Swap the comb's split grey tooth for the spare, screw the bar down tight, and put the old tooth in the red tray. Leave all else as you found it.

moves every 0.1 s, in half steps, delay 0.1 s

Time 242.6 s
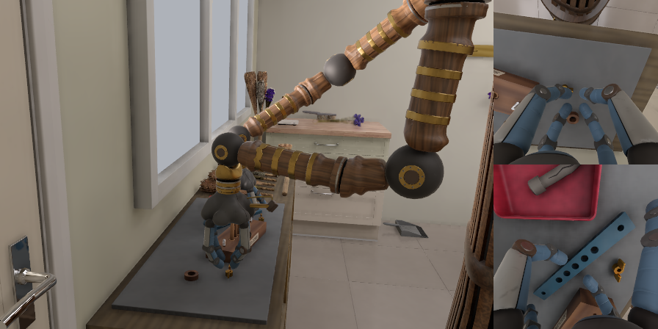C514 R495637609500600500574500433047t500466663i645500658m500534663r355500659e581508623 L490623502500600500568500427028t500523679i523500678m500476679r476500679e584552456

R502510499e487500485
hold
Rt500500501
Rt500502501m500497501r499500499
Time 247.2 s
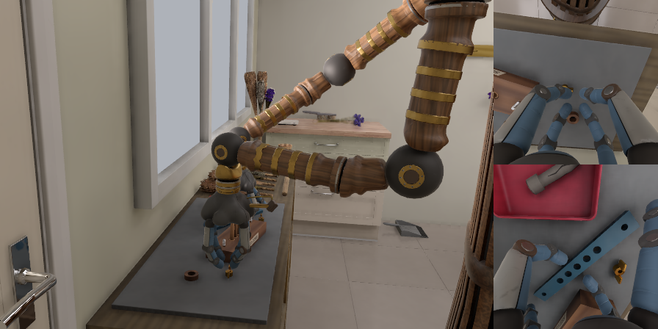C514 R495636609500600500574500433047t500466663i646500658m500533663r356500659e580507624 L490623502500600500568500427028t500523679i523500678m500476679r476500679e584552456

R507512503
R506512501
R504508499
R503504498
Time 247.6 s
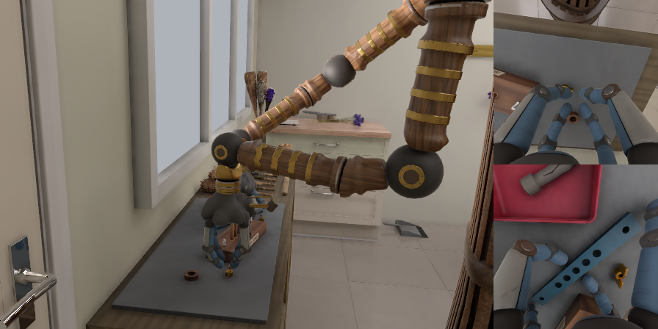C514 R496639610500600500574500433047t500467663i646500657m500533663r356500659e580508623 L490623502500600500568500427028t500523679i523500678m500476679r476500679e584552456

hold
hold
Rt500505501m500495501
Rt500511501m500489501
Rt500511500
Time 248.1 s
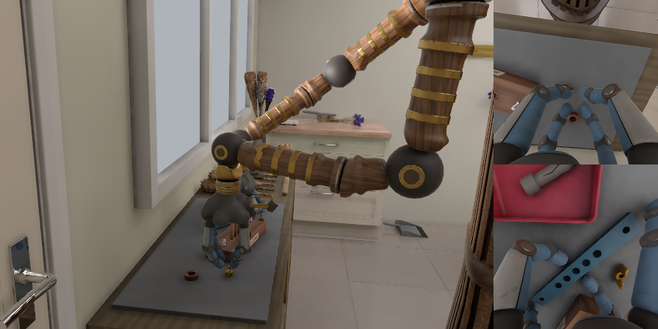C514 R496639610500600500574500433043t500469663i646500657m500532663r356500659e580508622 L490623502500600500568500427028t500523679i523500678m500476679r476500679e584552456

R504504499t500510500m500488500
Rt500501500m500499500
Rt500501499i498500502m500497498r499500499
Rt500503496i493500506m500494495r504500503
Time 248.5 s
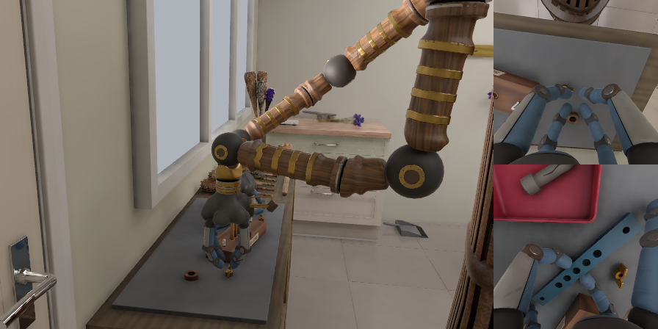C514 R496639609500600500574500433028t500477663i646500657m500525663r356500659e580508622 L490623502500600500568500427028t500523679i523500678m500476679r476500679e584552456

Rr508500507
Rt500503498i492500506m500494497r509500507
Ri492500506r508500506
Ri492500506r509500506
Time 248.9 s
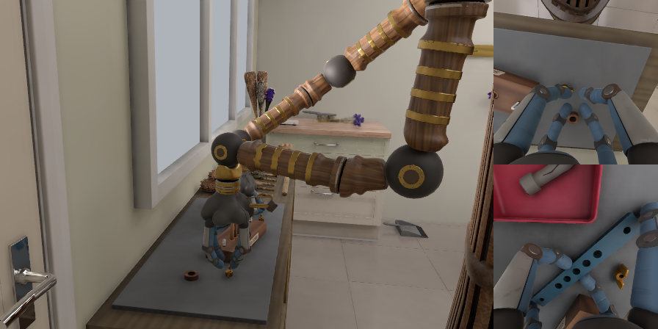C514 R496639610500600500574500433028t500477662i640500663m500525662r361500663e581508622 L490623502500600500568500427028t500523679i523500678m500476679r476500679e584552456

hold
Ri492500506r508500506
R503506498
R503508498
R503510498
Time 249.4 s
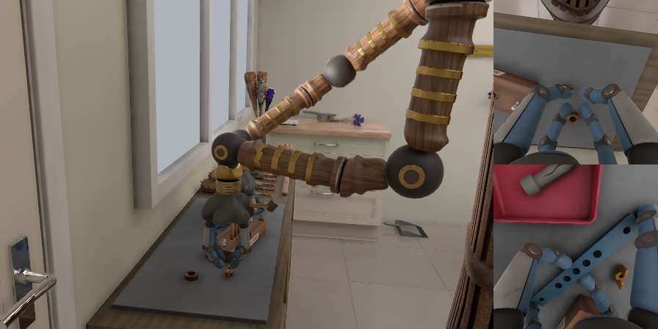C514 R496639610500600500574500433028t500477662i638501664m500525662r362500665e581508622 L490623502500600500568500427028t500523679i523500678m500476679r476500679e584552456

hold
hold
R505506497r509500506
R505500497
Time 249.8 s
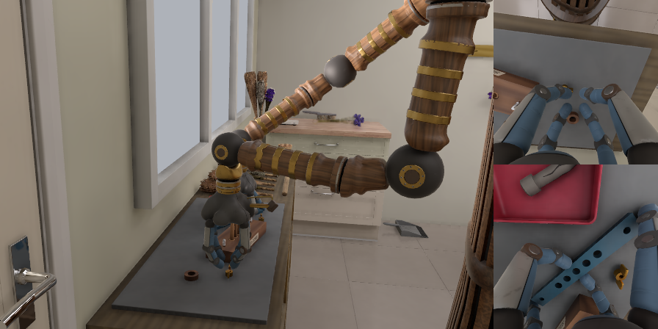C514 R496639610499600500574500433028t500477662i638501664m500525662r363500665e581508622 L490623502500600500568500427028t500523679i523500678m500476679r476500679e584552456

R503498498
R503494498i492500506
R506492498i492500506r508500505
R506490498
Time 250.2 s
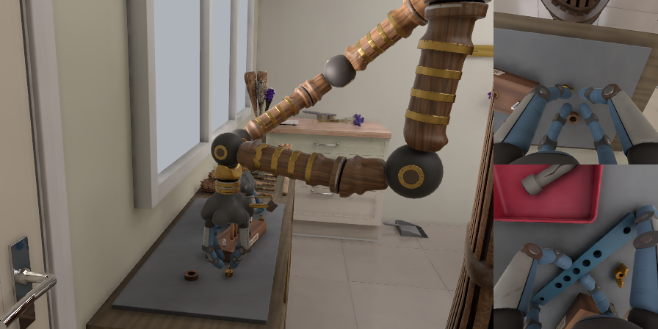C514 R495638609500600500574500433028t500477662i636500666m500525662r365500667e581508624 L490623502500600500568500427028t500523679i523500678m500476679r476500679e584552456

R503486498r508500505
R502484499t500502499m500496498r508500505
Rt500503499i497500502m500496498r508500505
R500494500r508500505
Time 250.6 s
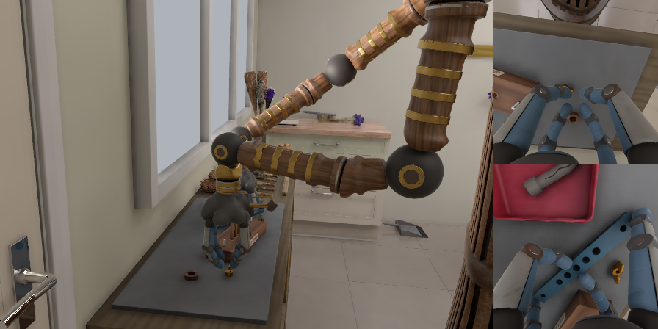C514 R496636609500600500574500433026t500477662i632500669m500523662r369500669e582507625 L490623502500600500568500427028t500523679i523500678m500476679r476500679e584552456

Rr508500505
Rt500504498m500495497r508500505
hold
R503494498i497500502m500497499r505500503
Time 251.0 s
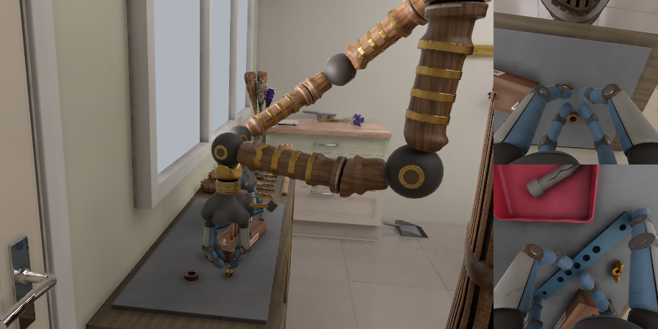C514 R496635610500600500574500433019t500480661i632500669m500520660r374500672e582507625 L490623502500600500568500427028t500523679i523500678m500476679r476500679e584552456

R503490498t500501500m500498500
Rt500501500m500498500
R503496500t500501500i498500501r502500501
Rt500502500m500498500
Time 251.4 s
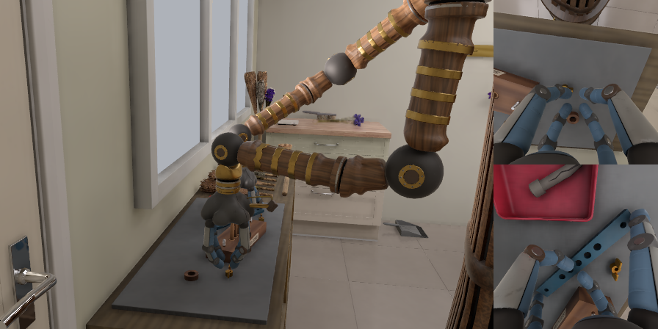C514 R496634609500600500574500433015t500482661i629500671m500517660r377500674e582506626 L490623502500600500568500427028t500523679i523500678m500476679r476500679e584552456

Ri498500501
Ri496500502r502500501
Rt500501500m500499500
R502486499t500499500i502500499m500501500r497500498
R502470499t500495501i506500496m500505502r485500490
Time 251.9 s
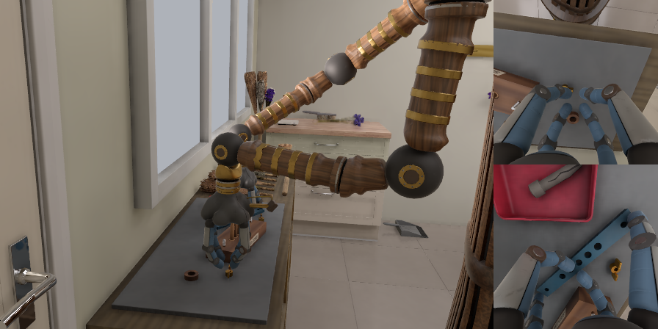C514 R496634609500600500574500433012t500484661i625500673m500516660r378500675e582506627 L490623502500600500568500427028t500523679i523500678m500476679r476500679e584552456

R503454500500502500500t500492502i515500490m500509503r483500489
R507446503500506500500t500493502r484500489
R519448516500518500500i511500491r487500490
R529458528500528500500i506500495
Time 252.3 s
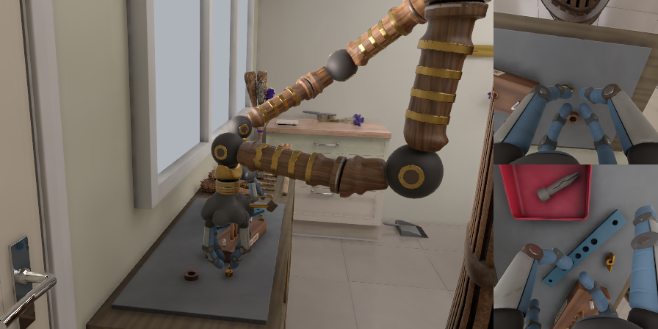C514 R496624610500600501572501430027t500476663i639500664m500524662r361500664e586502634 L490623502500600500568500427028t500523679i523500678m500476679r476500679e584552456

R529470531497530500500r495500495e529490531
R524482524497524500500i508500493
R514492512499514498500i505500496r499500499
Rr495500496
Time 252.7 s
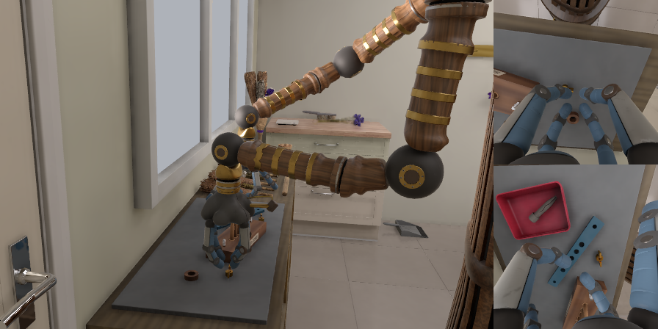C514 R502618617499600500556500417029t500475663i645500659m500525663r358500661e593500640 L490623502500600500568500427028t500523679i523500678m500476679r476500679e584552456

Rr495500496
R502498496r497500497
hold
Rt500491506i496500503m500509506r504500503
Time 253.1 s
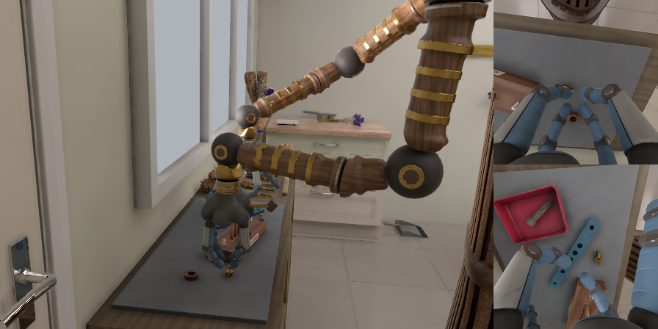C514 R502618616500600500556500417029t500475663i646500658m500525663r355500659e593500640 L490623502500600500568500427028t500523679i523500678m500476679r476500679e584552456

Rt500471515i485500511m500531516r513500509
Rt500442518i473500517m500559519r523500514
Rt500433511i470500517m500572510r522500512
Rt500446501i477500511m500553501r519500508
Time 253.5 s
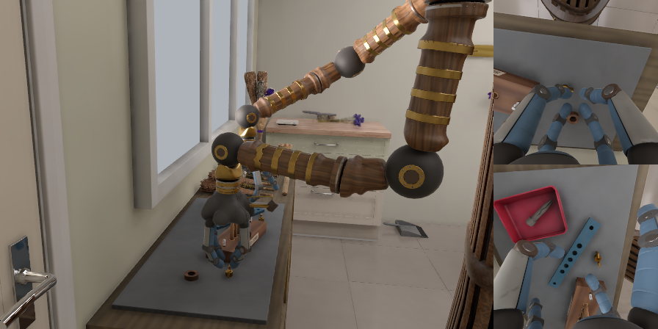C514 R502618617500600500556500417111t500434681i627500671m500565682r374500673e592500640 L490623502500600500568500427028t500523679i523500678m500476679r476500679e584552456

Rt500469496m500532496r512500504
hold
Rr503500501
Rt500498500
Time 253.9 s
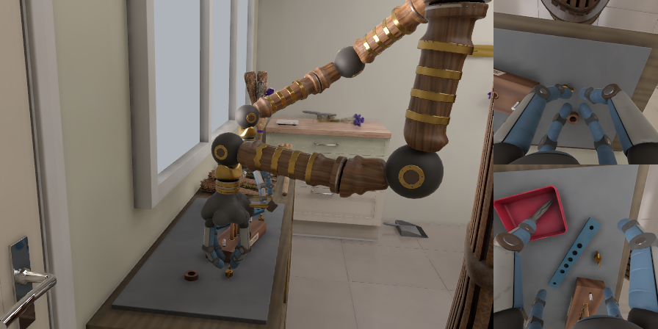C514 R502618616500600500556500417195t500391679i610500678m500609679r390500679e592500640 L490623502500600500568500427028t500523679i523500678m500476679r476500679e584552456

Rt500507500i496500500m500498499r503500500
R503498500501504502500t500515500i490500501m500492500r509500500
R505498504501510502500t500512500i487500501m500489500r512500500
R509500506500514500500t500508500i487500500m500488500r512500500
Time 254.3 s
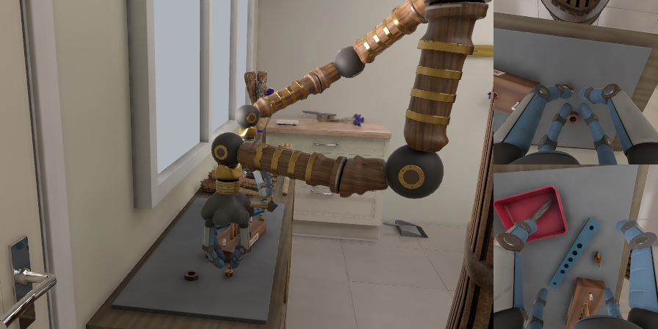C514 R502618617500600500555500416188t500398679i606500679m500606679r394500679e593500640 L490623502500600500568500427028t500523679i523500678m500476679r476500679e584552456

R514500510500518500500t500504500i489500500m500489500r511500500
R516498513500524500500t500504500i489500500m500489500r511500500
R515498514500526500500t500504500i488500500m500489500r512500500
R515500514500526500500t500506500i488500500m500489500r512500500
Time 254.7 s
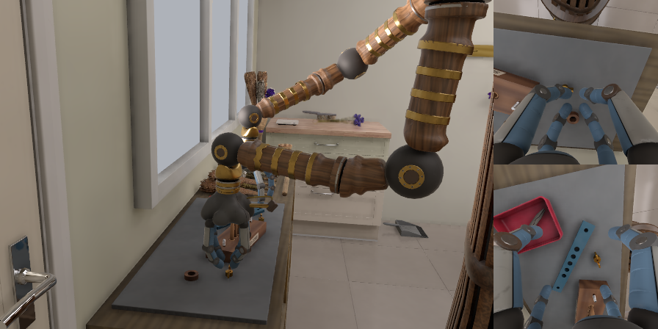C514 R505619619500600500543500409165t500407679i591500679m500591679r409500679e596502641 L490623502500600500568500427028t500523679i523500678m500476679r476500679e584552456

R516500513500528500500t500507500i489500500m500489500r512500500
R516500513500528500500t500508500i488500500m500489500r512500500
R515502511500526500500t500509500i488500500m500489500r512500500e508504501
R512502511500522500500t500509500i488500500m500489500r512500500
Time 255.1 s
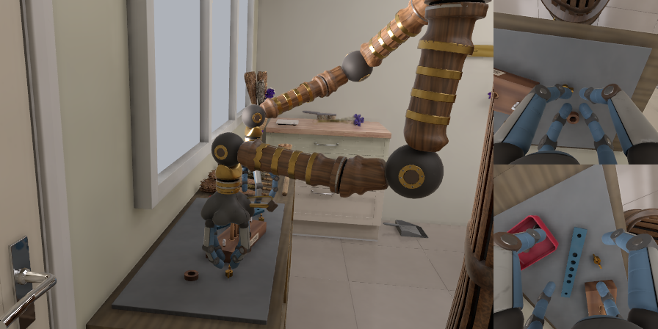C514 R508619623500600500520500402140t500416679i575500679m500577679r425500679e601504642 L490623502500600500568500427028t500523679i523500678m500476679r476500679e584552456

R511504509502516499500t500509500i488500500m500488500r512500500
R510506508502512499500t500509500i488500500m500488500r512500500
R508506504500510500500t500509500i488500500m500488500r512500500
R507506503500506500500t500511500i488500500m500488500r512500500
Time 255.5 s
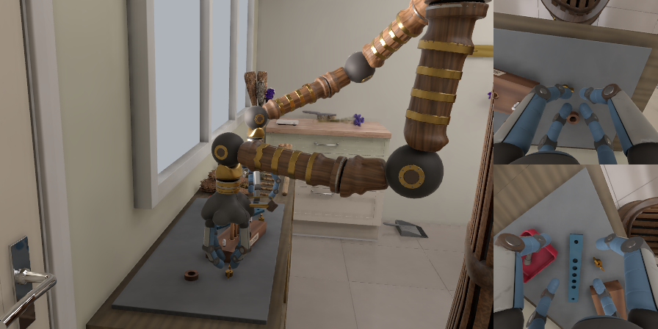C514 R510620625500600500509500400119t500426679i562500679m500565679r437500679e603505642 L490623502500600500568500427028t500523679i523500678m500476679r476500679e584552456

R506506501500504500500t500512500i488500500m500487500r512500500
R504508499t500512500i488500500m500487500r512500500
R503508500t500513500i489500500m500487500r512500500
R503508500t500513500i494500500m500494500r506500500
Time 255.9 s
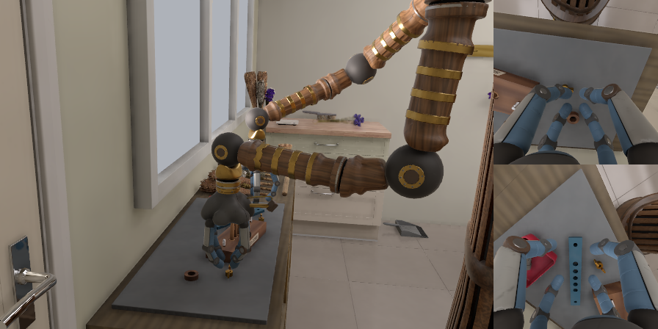C514 R511622626500600500505500400090t500440679i548500679m500550679r451500679e604506642 L490623502500600500568500427028t500523679i523500678m500476679r476500679e584552456

R503508500t500513500i495500500m500494500r505500500
R504508499t500502499i497500499m500497499r502500499
R504506499t500503499i492500498m500491498r508500498
R503506500t500503500i499500500m500499500r501500500
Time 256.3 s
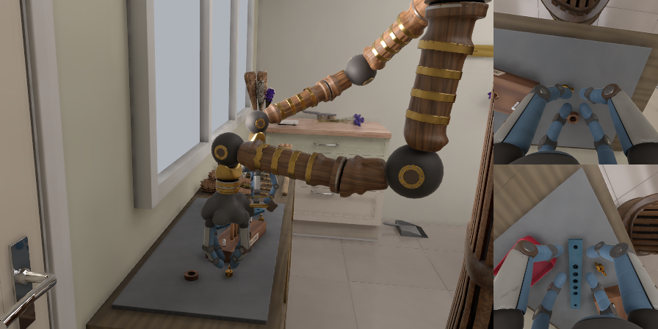C514 R511625626500600500505500400068t500453679i540500679m500541679r459500679e604507641 L490623502500600500568500427028t500523679i523500678m500476679r476500679e584552456

R503504500
R502502499t500504500
Rt500502499i499500499m500498499r502500499
Rt500503500i501500500m500501500r499500500
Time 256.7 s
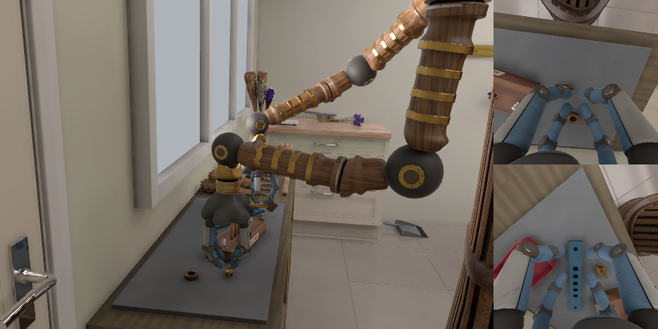C514 R511626627500600500505500400063t500457679i539500679m500540679r460500679e603507640 L490623502500600500568500427028t500523679i523500678m500476679r476500679e584552456

Rt500502500
hold
hold
R503508498i500499500m500499500r501500500
R504520499m500499500r501500500
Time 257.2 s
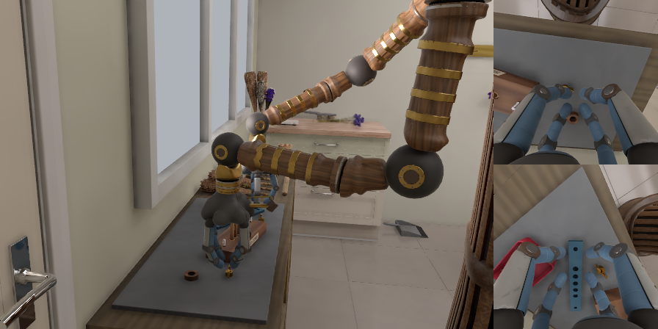C514 R511626627500600500505500400061t500460679i540500679m500541679r460500679e603507640 L490623502500600500568500427028t500523679i523500678m500476679r476500679e584552456

R502528499
R500528497
R502524496
R502516499r499500500
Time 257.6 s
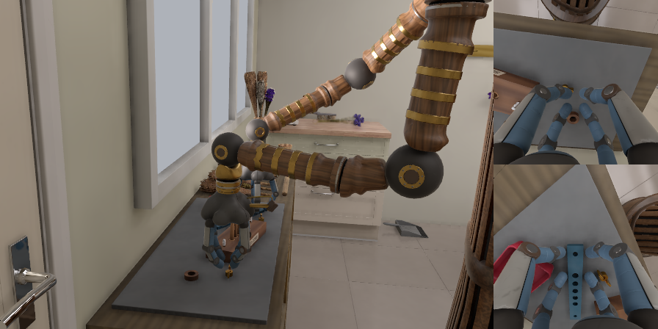C514 R512632626500600500505500400060t500460679i540500679m500540679r461500679e602510637 L490623502500600500568500427028t500523679i523500678m500476679r476500679e584552456

R502508499
hold
hold
Rt500502500i498500500m500498500r502500500
Rt500508500i492500500m500492500r508500500
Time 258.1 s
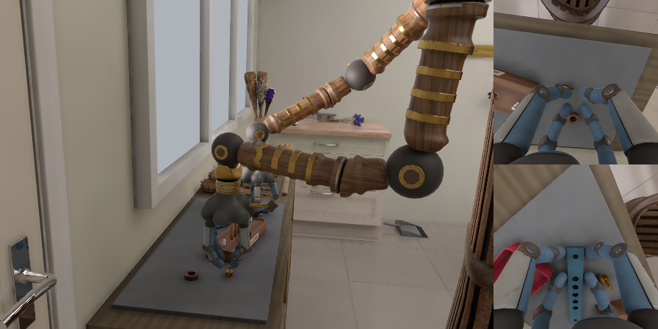C514 R512634627500600500505500400059t500460679i540500679m500539679r460500679e602511636 L490623502500600500568500427028t500523679i523500678m500476679r476500679e584552456

Rt500512500i489500500m500488500r511500500
Rt500511500i489500500m500488500r512500500
Rt500500499i497500498m500498498r501500498
Rt500500497i496498496m499496496r502501497
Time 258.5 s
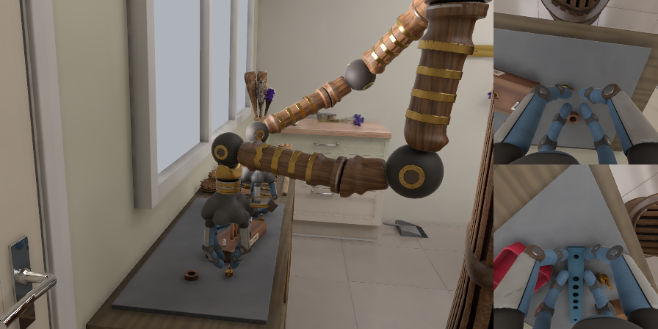C514 R512634626500600500505500400047t500467680i534501680m501534680r467499680e602511636 L490623502500600500568500427028t500523679i523500678m500476679r476500679e584552456

Rr501502497
Rm498498499r502503499
Rm498499499
hold
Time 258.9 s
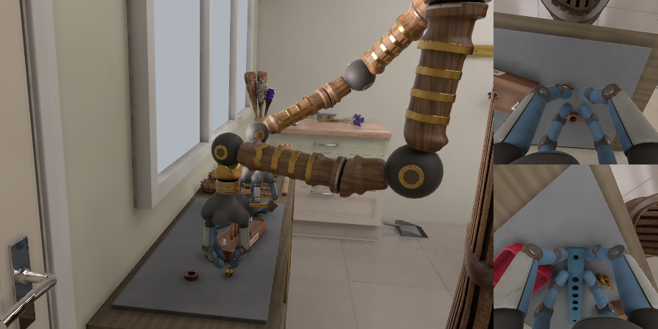C514 R512634627500600500505500400047t500466678i534501678m501533678r467499678e602511636 L490623502500600500568500427028t500523679i523500678m500476679r476500679e584552456

Ri497497499
hold
R508498504
R514498510
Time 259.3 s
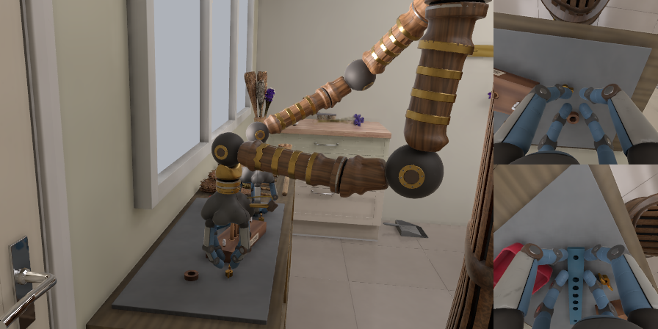C514 R512634627500600500505500400048t500466678i534501678m501534678r466499678e602511636 L490623502500600500568500427028t500523679i523500678m500476679r476500679e584552456

R520496515
R527498518e514494512
R532498524
R535498532i497496499r502503499
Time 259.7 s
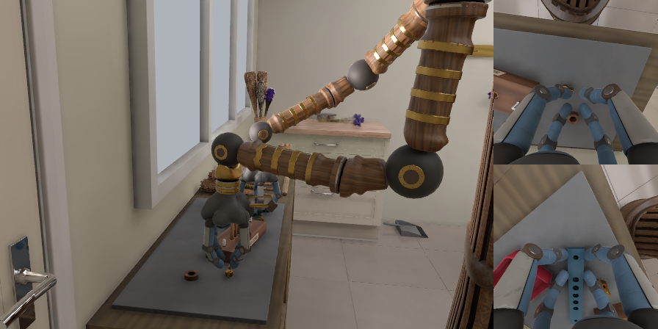C514 R516634631500600500505500400048t500466678i534501678m501534678r466499678e607510640 L490623502500600500568500427028t500523679i523500678m500476679r476500679e584552456

R540498536
R541498537
R541498537
R541498537
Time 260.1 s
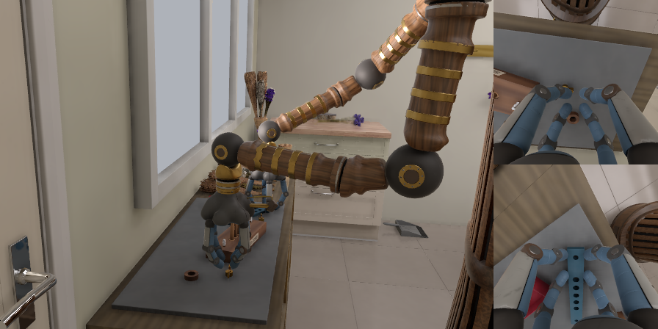C514 R525634639500600500505500400048t500466678i534500678m501534678r466500678e616510644 L490623502500600500568500427028t500523679i523500678m500476679r476500679e584552456

R539498539
R539498539m497498500r502503499e525492514
R538498537e523490516
R537498535
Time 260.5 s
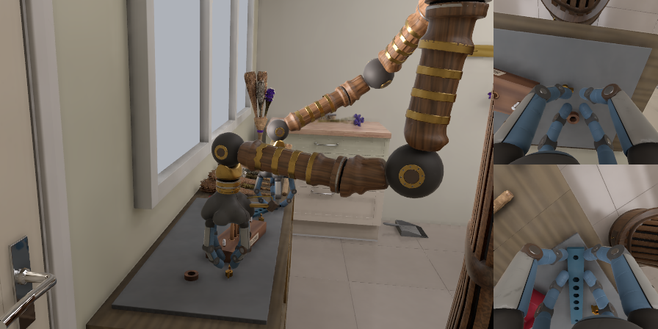C514 R533634648500600500505500400048t500466678i534500678m501534678r466500678e623508647 L490623502500600500568500427028t500523679i523500678m500476679r476500679e584552456

R537498535
R536498538
R536498538
R537498535
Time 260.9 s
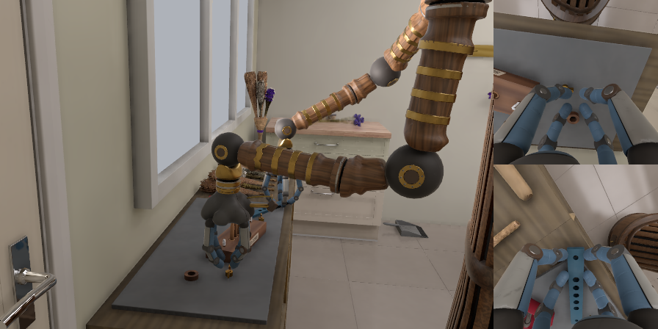C514 R541634656500600500505500400048t500466678i534500678m501534678r466500678e630507650 L490623502500600500568500427028t500523679i523500678m500476679r476500679e584552456

R536498534
R535498536
R534498535
R531498530e512492506
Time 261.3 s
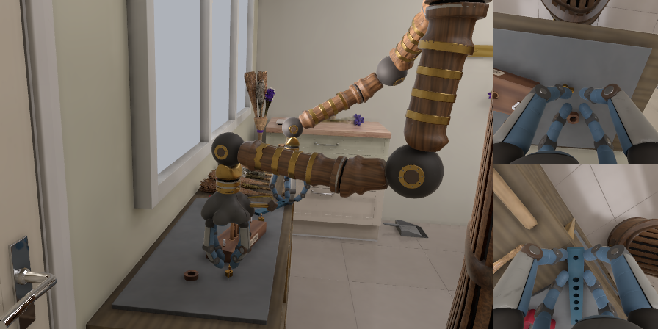C514 R548634664500600500505500400048t500466678i534500678m501534678r466500678e635507651 L490623502500600500568500427028t500523679i523500678m500476679r476500679e584552456

R523498523m496497499r503502499
R515496514t500502500i497501499m500496498r503499499
R508498504r503498499
Rm501497499
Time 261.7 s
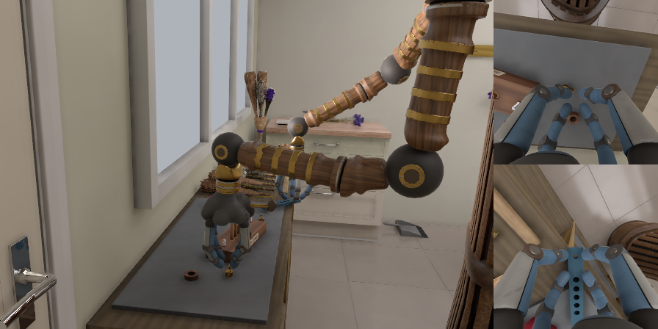C514 R553634669500600500505500400045t500468677i531498677m499532677r468501677e638505652 L490623502500600500568500427028t500523679i523500678m500476679r476500679e584552456

Ri499501500
R500496497
R500498497
Rr501501500
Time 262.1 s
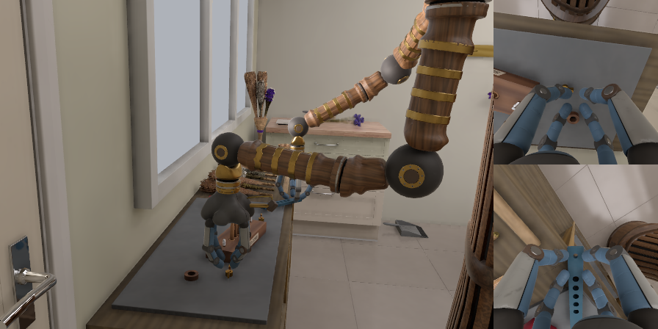C514 R553634670500600500505500400043t500468678i530500677m500531677r469499677e638505652 L490623502500600500568500427028t500523679i523500678m500476679r476500679e584552456

hold
hold
hold
hold
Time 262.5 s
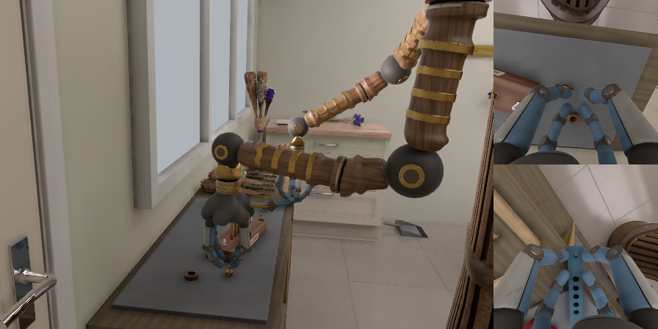C514 R553635669500600500505500400043t500468678i530500677m500531677r469499677e638505652 L490623502500600500568500427028t500523679i523500678m500476679r476500679e584552456

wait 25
Rt500499500i501500500m499500500r500501500
Rt500495501i506500501m500505501r495501501
Rt500492501i510500502m500509501r491501501
Rt500492501i510500502m500510502r490500502
Ri507500501m500507501r493500501
hold
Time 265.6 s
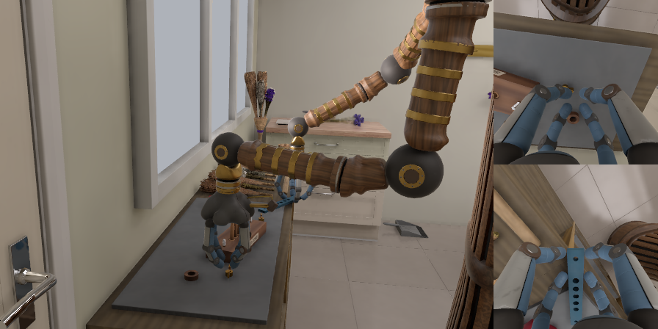C514 R553635669500600500505500400061t500459679i540500679m500540679r460500679e638505652 L490623502500600500568500427028t500523679i523500678m500476679r476500679e584552456

hold
hold
R497496492
R490498485
R484498477
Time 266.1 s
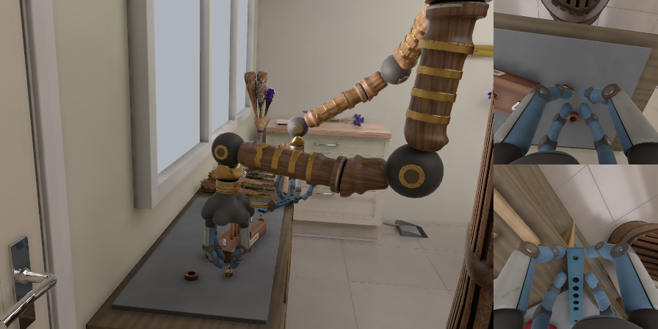C514 R552634669500600500505500400063t500459679i542500679m500542679r458500679e638505652 L490623502500600500568500427028t500523679i523500678m500476679r476500679e584552456

R479498473
R478498472
R479500473
R481500477
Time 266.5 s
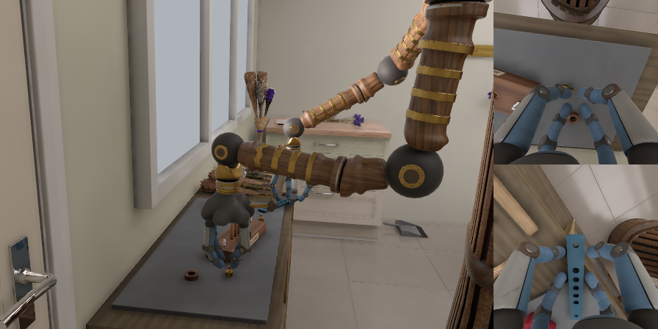C514 R547635663500600500505500400063t500459679i542500679m500542679r458500679e634507650 L490623502500600500568500427028t500523679i523500678m500476679r476500679e584552456

R487500482
R493498490
R498498494
hold
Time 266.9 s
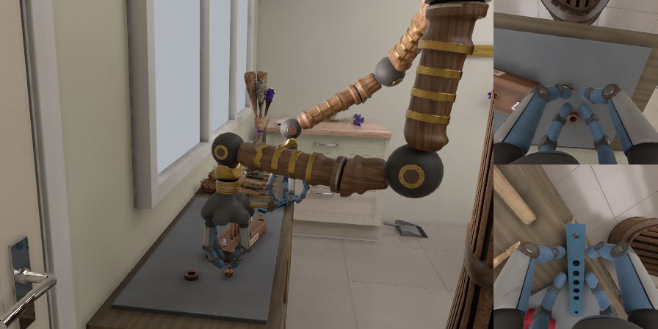C514 R545635661500600500505500400063t500459679i542500679m500542679r458500679e632507650 L490623502500600500568500427028t500523679i523500678m500476679r476500679e584552456

hold
R500496497
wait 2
Rr501500500
R502500499t500501500i499500500m500499500
R503502498t500502500i498500500m500498500r502500500
R502502496t500503499i496500499m500495499r504500499
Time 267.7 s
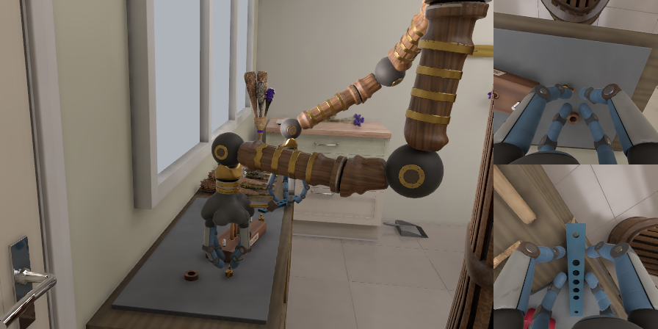C514 R545635661500600500505500400063t500459679i541500679m500542679r459500679e632508650 L490623502500600500568500427028t500523679i523500678m500476679r476500679e584552456

R500502497t500501500i499500500m500499500r501500500
R500500497
hold
Rt500502500i498500500m500498500r502500500
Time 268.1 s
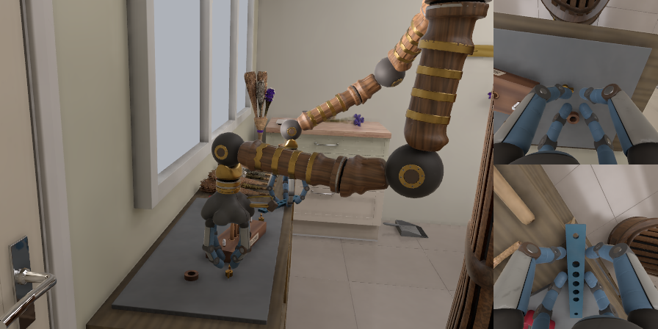C514 R545636661500600500505500400059t500460679i539500678m500539679r461500679e632508649 L490623502500600500568500427028t500523679i523500678m500476679r476500679e584552456

Rt500508500i493500500m500492500r508500500
Rt500512500i489500500m500488500r512500500
Rt500511500i489500500m500489500r511500500
Rt500500499i498499498m499498498r502500498
